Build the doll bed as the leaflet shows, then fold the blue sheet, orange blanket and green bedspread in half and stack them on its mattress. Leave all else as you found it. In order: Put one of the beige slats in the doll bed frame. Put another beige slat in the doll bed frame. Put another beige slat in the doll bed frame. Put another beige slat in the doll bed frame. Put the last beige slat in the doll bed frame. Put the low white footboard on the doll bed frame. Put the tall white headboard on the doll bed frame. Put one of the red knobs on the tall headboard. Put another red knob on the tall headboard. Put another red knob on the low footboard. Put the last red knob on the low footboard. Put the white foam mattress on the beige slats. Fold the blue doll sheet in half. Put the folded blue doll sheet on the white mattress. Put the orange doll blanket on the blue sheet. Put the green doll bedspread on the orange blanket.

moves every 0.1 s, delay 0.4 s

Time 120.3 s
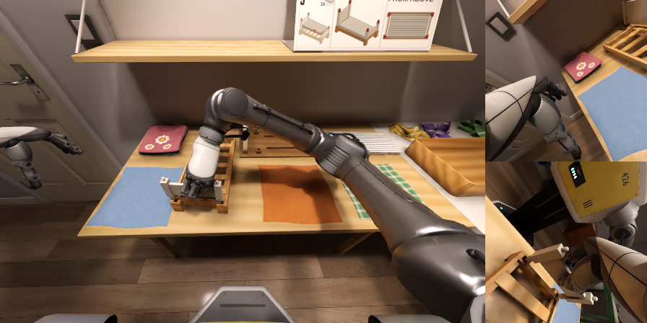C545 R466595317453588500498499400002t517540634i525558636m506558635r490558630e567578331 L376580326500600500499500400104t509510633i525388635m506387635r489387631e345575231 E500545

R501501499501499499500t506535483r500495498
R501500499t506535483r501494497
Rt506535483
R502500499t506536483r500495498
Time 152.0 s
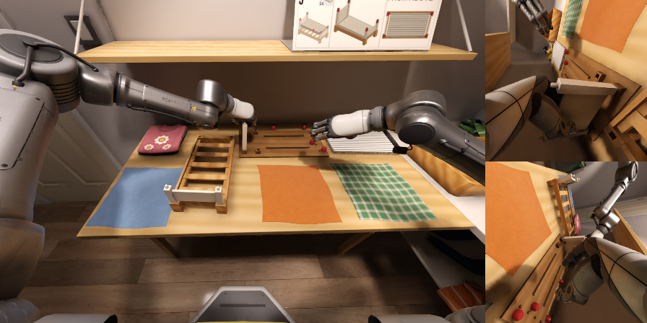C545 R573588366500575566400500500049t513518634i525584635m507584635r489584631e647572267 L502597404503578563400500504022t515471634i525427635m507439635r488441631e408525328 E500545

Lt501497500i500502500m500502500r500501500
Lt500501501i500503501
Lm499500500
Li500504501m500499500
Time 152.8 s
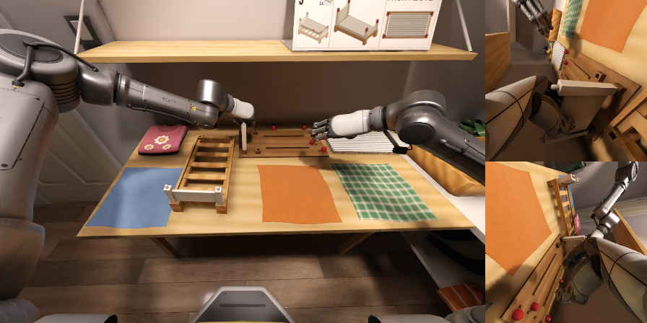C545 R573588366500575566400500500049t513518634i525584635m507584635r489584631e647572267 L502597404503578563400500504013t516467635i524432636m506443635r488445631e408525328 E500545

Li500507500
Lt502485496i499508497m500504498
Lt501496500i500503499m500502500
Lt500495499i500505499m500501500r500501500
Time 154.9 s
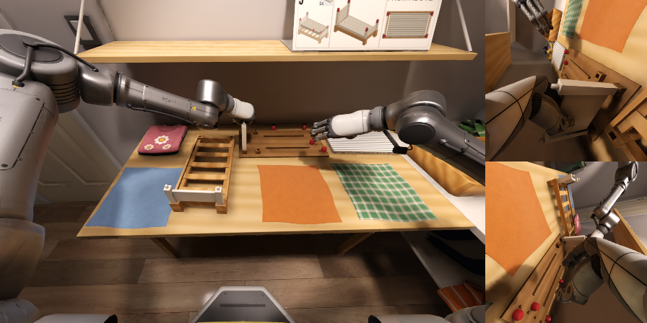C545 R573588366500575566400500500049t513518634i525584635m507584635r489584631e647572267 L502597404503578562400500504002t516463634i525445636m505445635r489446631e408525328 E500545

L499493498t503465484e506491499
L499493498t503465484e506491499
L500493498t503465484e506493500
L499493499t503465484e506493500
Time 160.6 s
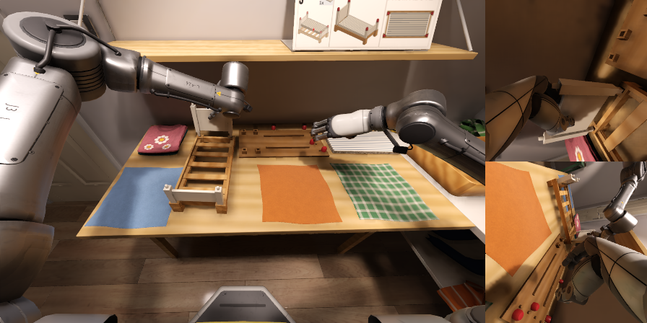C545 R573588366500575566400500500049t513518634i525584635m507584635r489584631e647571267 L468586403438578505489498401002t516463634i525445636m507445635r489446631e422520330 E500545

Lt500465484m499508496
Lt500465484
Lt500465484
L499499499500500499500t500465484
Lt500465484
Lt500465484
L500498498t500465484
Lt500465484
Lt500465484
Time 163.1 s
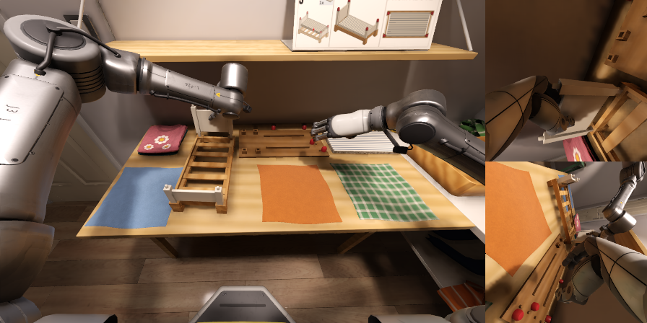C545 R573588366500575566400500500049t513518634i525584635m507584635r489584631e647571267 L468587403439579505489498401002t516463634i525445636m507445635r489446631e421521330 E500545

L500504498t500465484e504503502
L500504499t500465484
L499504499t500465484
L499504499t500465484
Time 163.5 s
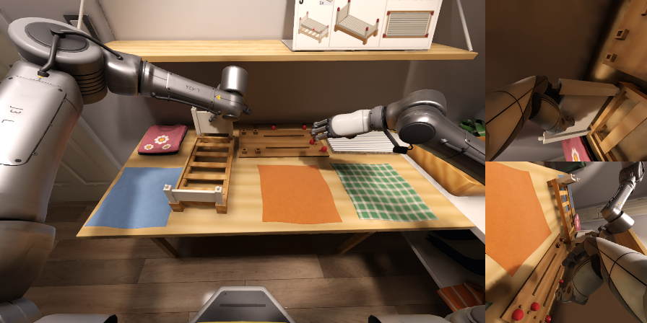C545 R573588366500575566400500500049t513518634i525584635m507584635r489584631e647571267 L468589403439579505489498401002t516463634i525445636m507445635r489446631e422522331 E500545

L499504499t499465484
L499503499t499465484
L499503499t499465484i495522490
Lt499465484
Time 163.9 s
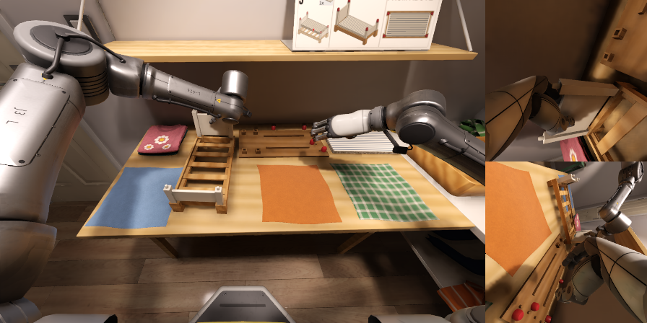C545 R573588366500575566400500500049t513518634i525584635m507584635r489584631e647571267 L468592403439579505489498401002t516463634i525445636m507445635r489446631e422523331 E500545

Lt499465484
L499499499t499465484i495521490
L498499499t499465484r500503499
L498500499t499465484
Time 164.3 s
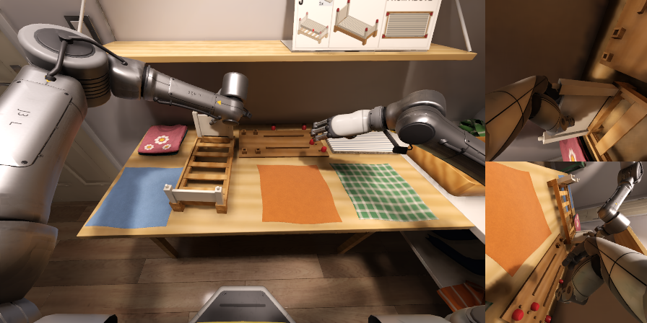C545 R573588366500575567400500500049t513518634i525584635m507584635r489584631e647572267 L468592403439579506489499401002t516464634i524446636m507446635r489446631e422524332 E500545

Lt499465484
Lt499465484r500504498
Lt499465484
Lt499465484
L498502499t499465484
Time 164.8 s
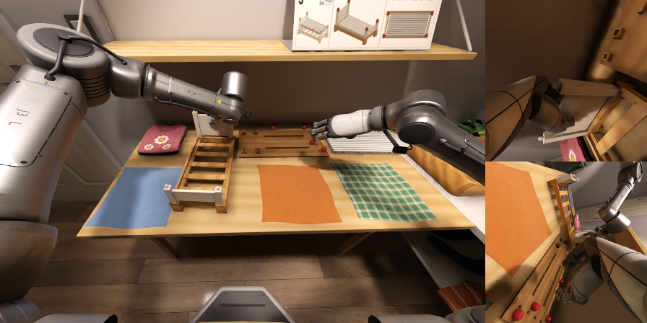C545 R573588366500575566400500500049t513518634i525584635m507584635r489584631e647571267 L468592403439579505489498401002t516464634i526446636m507445635r489446631e422524331 E500545

L498504499t499465484
L498506498t499465484
L498506499t499464484
Lt499464484
L498506499t499464484
Lt499464484
Lt499464484
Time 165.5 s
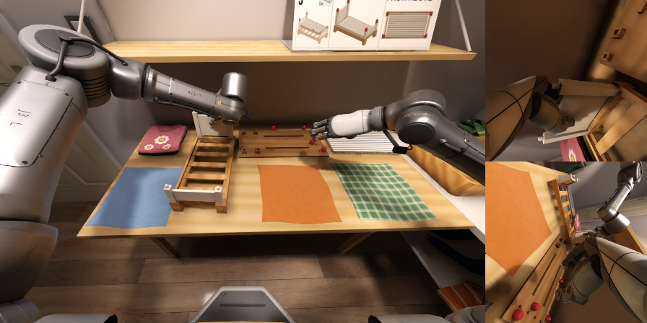C545 R573588367500575567400500500049t513518634i525584635m507584635r489584631e646572268 L468592404439579506489499401002t516464634i526446636m507446635r488446631e422524332 E500545

Lt499464484
Lt499464484
L498505499t499464484r500503499
L498502499t499464484
L498500499t499479493i497512495m499504498r500502499
Lt500498500i500501500m500501500r500501500
Lt500501500i499500500m500499500r500499500
Li499499500
Lt500500499m500499499r500498500
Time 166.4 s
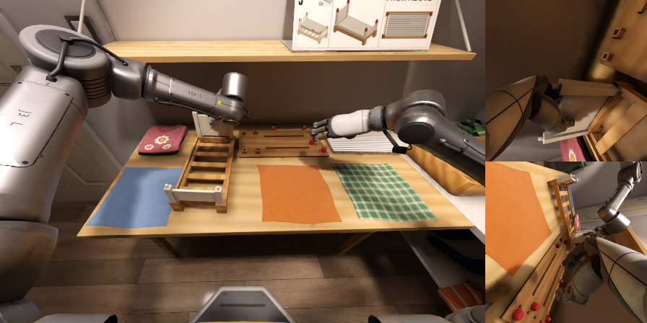C545 R573588367500575566400500500049t513518634i525584635m507584635r489584631e646572268 L468592403439579505489498401002t516464634i526446636m507446635r488446631e422524332 E500545

Li500498500m500499500
Lt500503499i501491501m500495500r500495500
Lt499504499i501485499m500489500r500491500
Lt499508499i500477497m500487500r500491499
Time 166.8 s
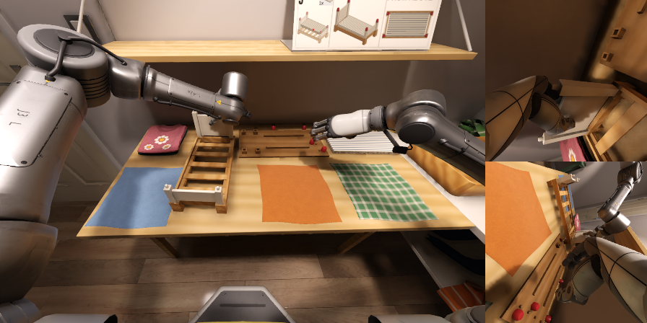C545 R573588366500575566400500500049t513518634i525584635m507584635r489584631e646571267 L468592403439579505489498401006t516467635i525445636m507445635r488445631e422524331 E500545

Lt499508500i499482499m500486501r500487500
Lt499509501i499488500m499488501r500486500
Li500495501m499491500r500487501
Lt500503500
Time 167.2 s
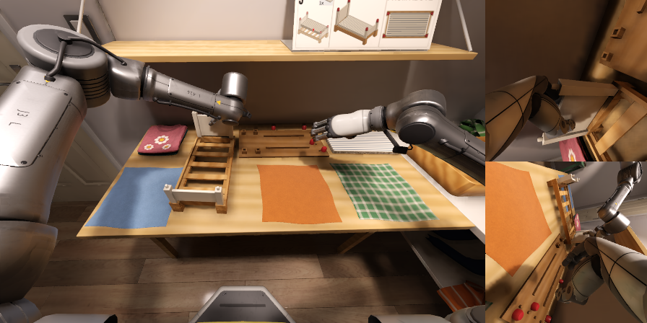C545 R573588366500575566400500500049t513518634i525584635m507584635r489584631e647571267 L468592403439579505489498401017t515470634i525438637m507437634r488438631e422524331 E500545

Lt500499500i500499500m500497500
hold
Lt500498500
L500498499501501500500t500501500i500497500m500497500r501496500
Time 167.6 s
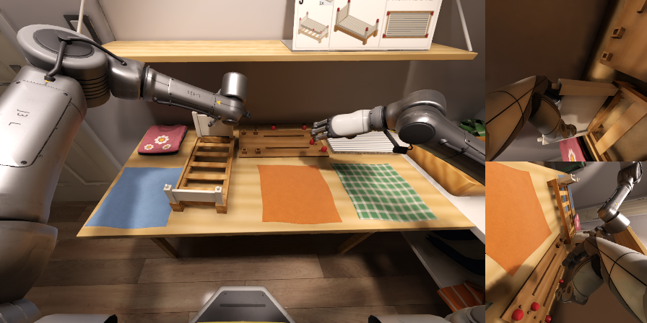C545 R573588366500575566400500500049t513518634i525584635m507584635r489584631e647571267 L468592403439579505489498401041t514480634i525422635m506423635r488423631e422524331 E500545

L501494498502502501500
L502489498503503501500t500502500r500497500
L504485497505505501500t500502500i500498500m500498500r500498500
L505483495506507501500t500502500i500498500m500498500r500498500
L505482494506509500500t500502500
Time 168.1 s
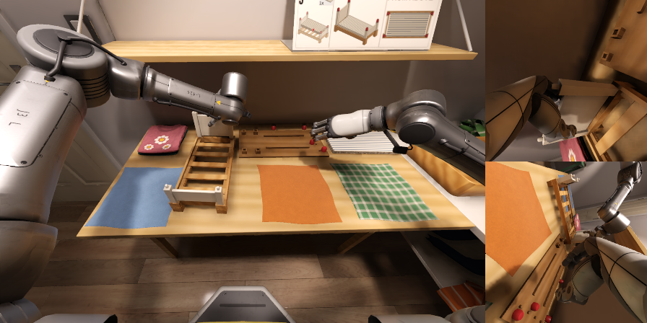C545 R573588366500575566400500500049t513518634i525584635m507584635r489584631e647571267 L468592403439579507488499401043t514479634i525420635m506420635r489419631e422523331 E500545

L503481492506510499500
L500481488506511499500e482488491
L498481485505512498500
L496482481503513497500
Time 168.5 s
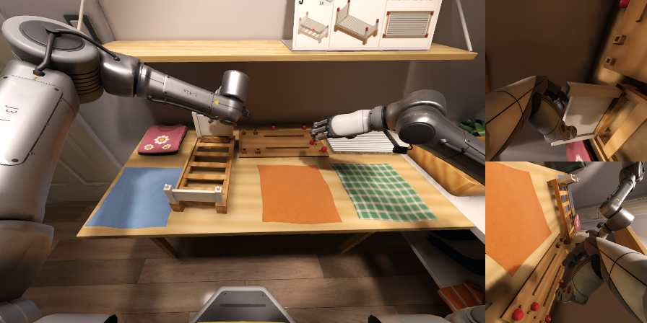C545 R573588366500575566400500500049t513518634i525584635m507584635r489584631e647571267 L471585402439577518479506402048t513481634i525417635m506417635r489416631e418520329 E500545

L493483477501514497500
L491484474499514497500
L489485473497514496500
L485487473496514496500e462492473
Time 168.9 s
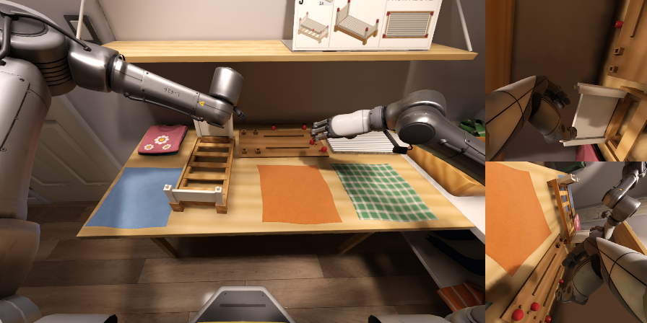C545 R573588366500575566400500500049t513518634i525584635m507584635r489584631e647572267 L471577398445576535462515409049t513482634i525416635m506417635r489416631e407515324 E500545

L482488474495514496500
L479489475493514497500
L476490476492513497500
L475490476492513497500
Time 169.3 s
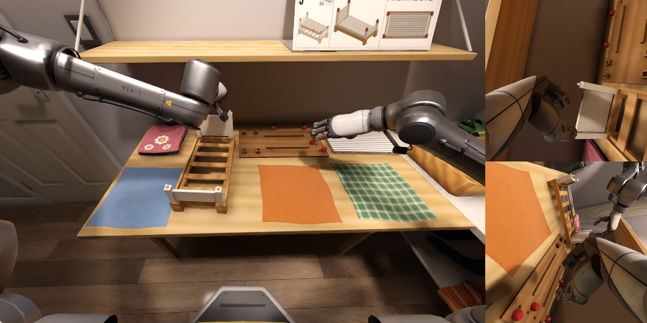C545 R573588366500575566400500500049t513518634i525584635m507584635r489584631e647572267 L468571387458579545444516419049t513482634i525416635m506417635r489416631e391511314 E500545

L476490477493513497500
L478491479493512497500
L481492482493511498500
L485494486495508499500
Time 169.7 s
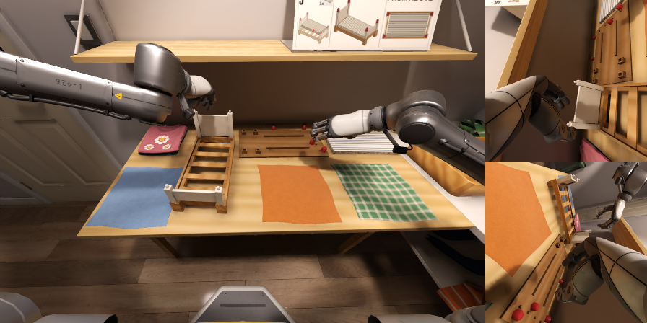C545 R573588366500575567400500500049t513518634i525584635m507584635r489584631e647572267 L460566377471585545429512431049t513482634i525416635m506417635r489416631e374509298 E500545

L490496491497505499500
hold
hold
L500500499
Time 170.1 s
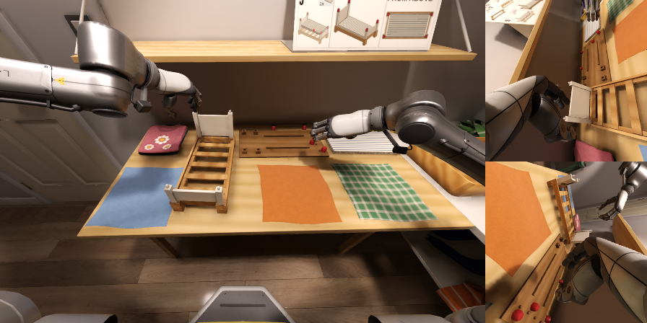C545 R573588367500575567400500500049t513518634i525584635m507584635r489584631e647572267 L452563368481589541418508444049t513482634i525416635m506417635r489416631e366508285 E500545

hold
hold
L498500499
L497501500499500500500
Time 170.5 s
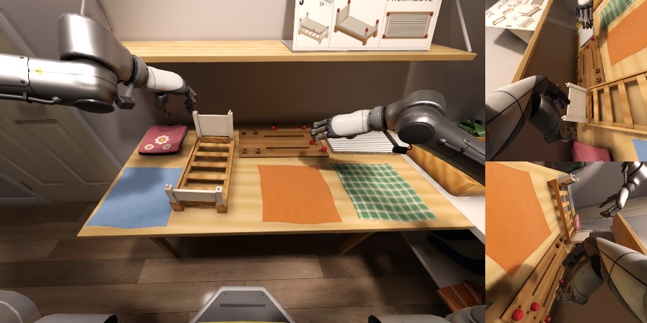C545 R573588367500575566400500500049t513518634i525584635m507584635r489584631e647572267 L450563367483590540416508446049t513482634i525416635m506417635r489416631e365508284 E500545

L496502500498500500500e499504502
L495504500498500500500e497509503
L492506500498501500500e495512502
L489507499497501500500e494515502
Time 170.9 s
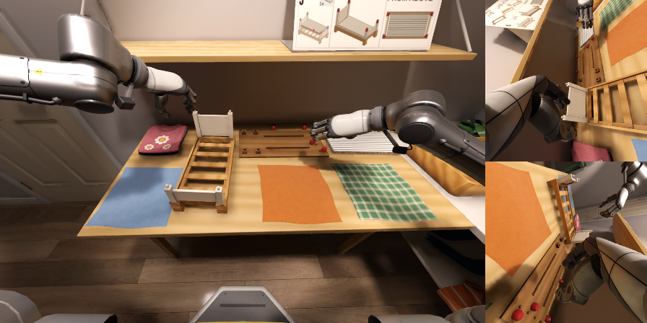C545 R573588367500575566400500500049t513518634i525584635m507584635r489584631e647572267 L450563367483590539416508446049t513482634i525416635m506417635r489416631e365508284 E500545

L488508498497501500500e493517501
L486509498496501501500e492519500
L483509498495501501500e491521499
L481510496495502500500e490522496
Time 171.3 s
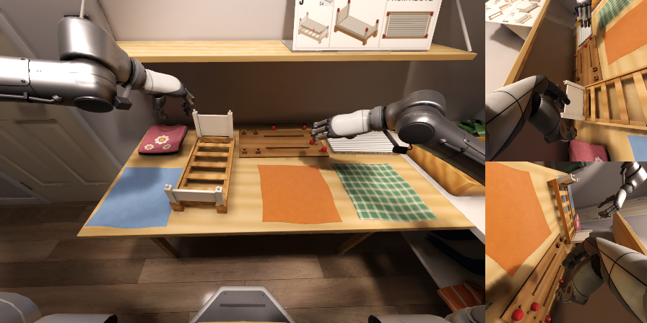C545 R573588367500575566400500500049t513518634i525584635m507584635r489584631e647572267 L446566367483592536416505447049t513482634i525416635m506417635r489416631e362513284 E500545

L479511494495503500500e490522494
L477511492495503500500e490523493
L476511490494503500500e489524491
L474511488494504500500e490522489
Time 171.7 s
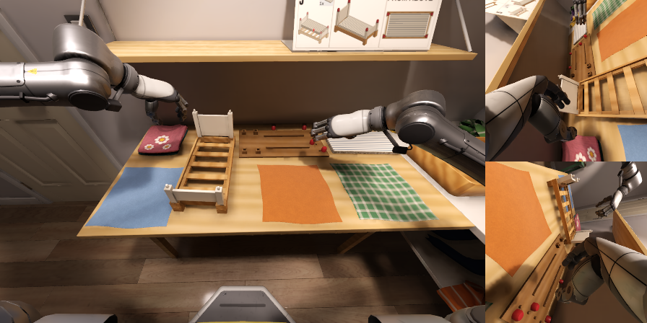C545 R573588367500575566400500500049t513518634i525584635m507584635r489584631e647572267 L439570366484594530414501449049t513482634i525416635m506417635r489416631e358521282 E500545

L473510486494505500500e490520486
L473508484495506500500e491518485
L474507481495506500500e491517483
L474506480495507500500e492514483
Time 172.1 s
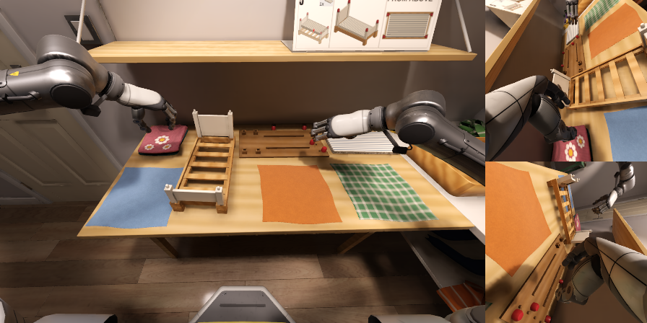C545 R573588367500575566400500500049t513518634i525584635m507584635r489584631e647572267 L429576362485596523412497453049t513482634i525416635m506417635r489416631e353531277 E500545

L475504479495507499500e493513483
L477502477496508499500e493512481
L479500477497508499500e494509481
L481498477497509499500e495506482
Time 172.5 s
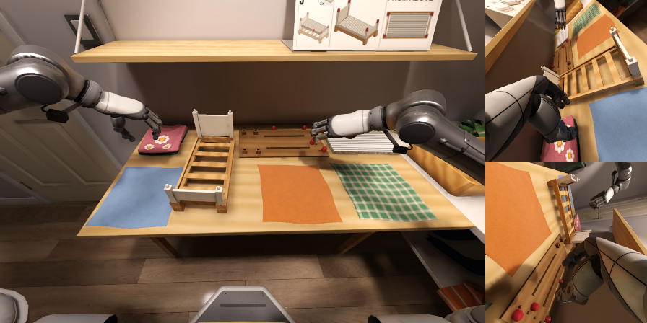C545 R573588367500575566400500500049t513518634i525584635m507584635r489584631e647572267 L417579354487598517407495463049t513482634i525416635m506417635r489416631e349537268 E500545

L483496478497509499500e496505484
L486495479498509499500e497504486
L488495480499509498500e498502488
L490494481499508498500e498502488
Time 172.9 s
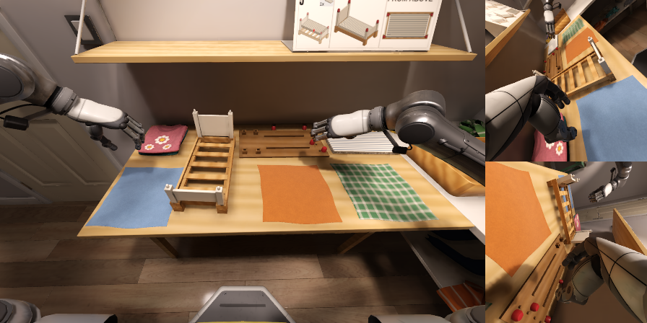C545 R573588367500575567400500500049t513518634i525584635m507584635r489584631e647572267 L408580344492599514403495475049t513482634i525416635m506417635r489416631e346540258 E500545

L492494483499507499500e499501492
L494494485499506499500e499501493
L496494487500506499500
L497495489500505499500
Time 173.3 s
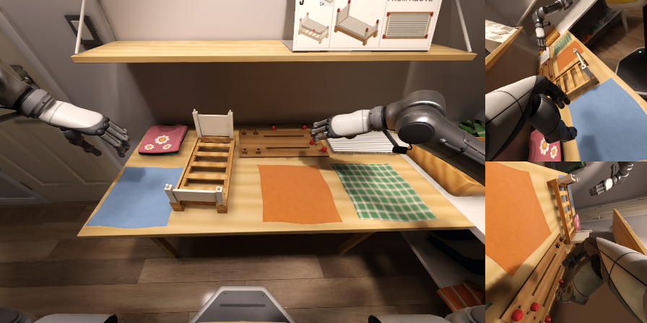C545 R573588367500575566400500500049t513518634i525584635m507584635r489584631e647572268 L403578336496599514401498489049t513482634i525416635m506417635r489416631e345540251 E500545

L498496492499504499500
L498498494
L499499496500501500500
hold
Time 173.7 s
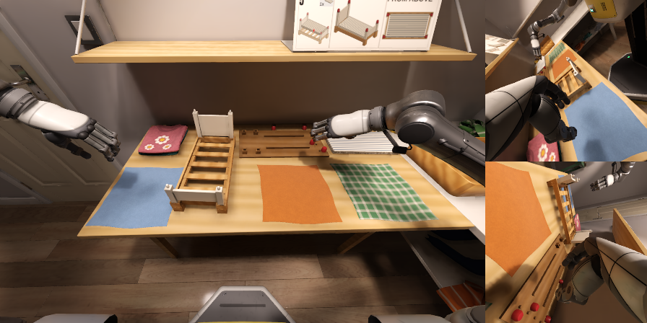C545 R573588367500575566400500500049t513518634i525584635m507584635r489584631e647572268 L401575331499599514400500498049t513482634i525416635m506417635r489416631e344539248 E500545

hold
hold
hold
hold
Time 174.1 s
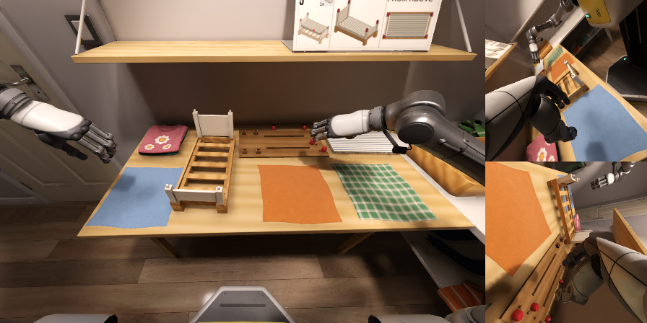C545 R573588367500575566400500500049t513518634i525584635m507584635r489584631e647572268 L400575330500599514400500500049t513482634i525416635m506417635r489416631e344540247 E500545

L501499498
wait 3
Rt499498501i499503501m499497499
Rt498490501i497512502m499483490r499489496
Rt497481501i495521501m499469472r499471482
Rt496476499i494521499m500468453r500460455
Rt497481498i494516497m502481459r501472449
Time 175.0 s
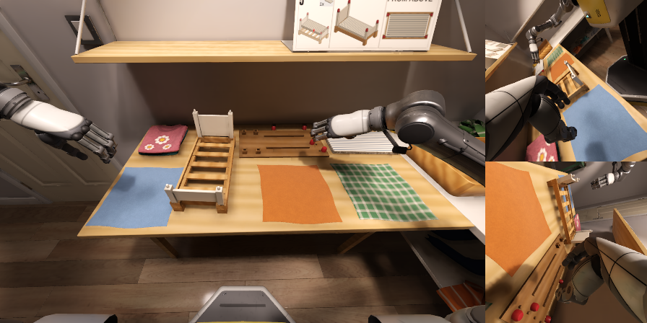C545 R573588367500575566400500500050t513518634i525584636m507583635r489584631e647572268 L401575330500599514400500500049t513482634i525416635m506417635r489416631e344540247 E500545

Rm501494475r501488465
Rm500499491r501500483
Rm500500496r500501493
Rt500501500i500499500
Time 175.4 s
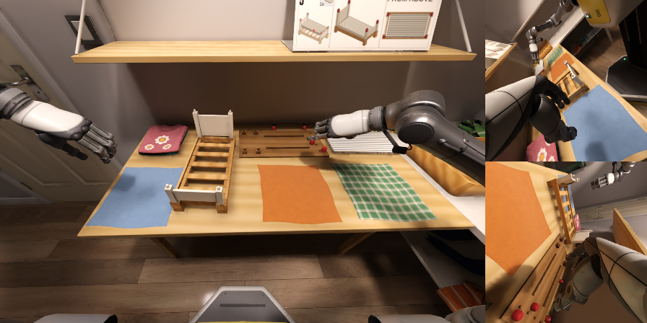C545 R573588367500575566400500500068t509494634i518608636m507548590r488543589e647572268 L401575330500599514400500500049t513482634i525416635m506417635r489416631e344540247 E500545

R501501503
R502502508500501500500t501503500
R503504516500502500500t500502501i500501500
R503507522500502500500t500509502i500497501m500500499r500500499 L500499499
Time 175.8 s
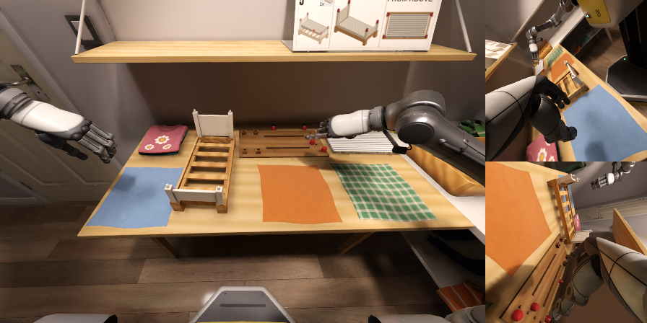C545 R573588367500575566400500500072t509491633i516611635m507547581r489544572e647572268 L401575330500599514400500500049t513482634i525416635m506417635r489416631e344540247 E500545

R504508526500503500500t500502500i500503499m500500499r501500500
R505508527500503500500t501504500i500499500m500499500
R505508527500503500500i500497499m500500501r500500501
R505508528500503500500t501503500i500494499
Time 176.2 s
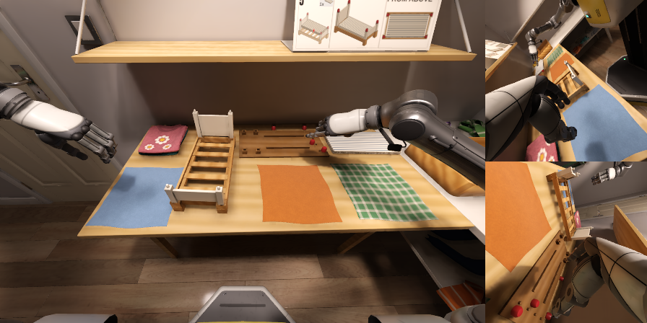C545 R574590374501575566400500502067t509494634i516607636m507547580r489544571e645574272 L401575330500599514400500500049t513482634i525416635m506417635r489416631e344540247 E500545

R505508529500503500500t501506500i500494499
R505508528500503500500t502509500i500494499
R504508527500503500500t502510500
R504508526500503500500t501503500i500496500
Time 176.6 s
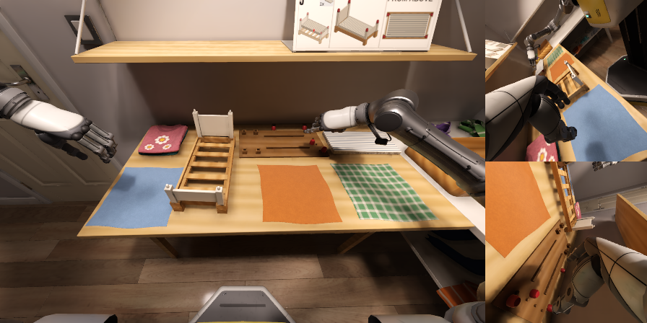C545 R576594386504576565400500506060t510498634i517601636m507547581r489544572e640578281 L401575330500599514400500500049t513482634i525416635m506417635r489416631e344540247 E500545

R503508524501503500500t501503500i500495500
R503508522501503499500t501503500i500494500
R502508520500503500500
R501508518500502500500i500495500
